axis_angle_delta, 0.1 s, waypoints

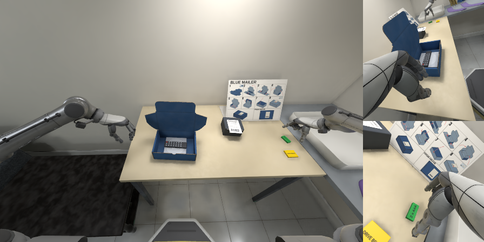R 617 -690 76, 2 1 -100, 97 26 2, 71, tips 9 -10 133, 16 108 136, 7 47 84, -11 42 75. L 495 273 179, -23 -12 -96, -46 89 0, 29, tips 15 -28 134, 25 -73 135, 7 -73 135, -11 -74 132. Base. Head 0 45. Camera 136 -1 664, 71 0 -71, 0 -100 0

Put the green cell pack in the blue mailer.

right position: 0.0 0.0 -0.2; gripper: 6.8; thumb: 0.1 0.5 0.1; index: 0.0 0.1 0.0; middle: 0.0 0.0 -0.4; ring: 0.0 0.1 -0.3
left position: 0.0 0.0 0.0; thumb: 0.0 0.0 -0.1; index: 0.0 0.0 0.0; middle: 0.0 0.1 0.0; ring: -0.1 0.1 0.0
base: 0.0 0.0 0.0
head: 0.0 -0.3
